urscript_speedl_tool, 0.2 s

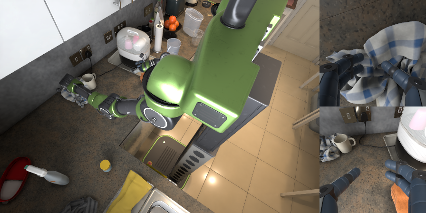R -99 772 792, -69 57 45, 54 0 84, 45, tips 0 -32 145, 12 31 146, -12 31 146. L -508 945 669, -8 100 5, -56 -8 82, 32, tips 0 25 146, 12 -24 147, -12 -24 146. Base. Camera 1903, 7 84 54, 100 -9 0

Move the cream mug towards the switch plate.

speedl(in_tool([0.000, 0.000, 0.000, 0.00, 0.00, 0.00]), a=5) # right
rq_move(163) # right
set_thumb([0.000, 0.000, 0.000]) # right
set_index([0.000, 0.000, 0.000]) # right
set_middle([0.000, 0.000, 0.000]) # right
speedl(in_tool([-0.005, -0.007, 0.069, 0.01, 0.00, -0.02]), a=5) # left
rq_move(191) # left
set_thumb([0.000, 0.000, 0.000]) # left
set_index([0.000, 0.000, 0.000]) # left
set_middle([0.000, 0.000, 0.000]) # left
set_base([0.000, 0.000, 0.00])
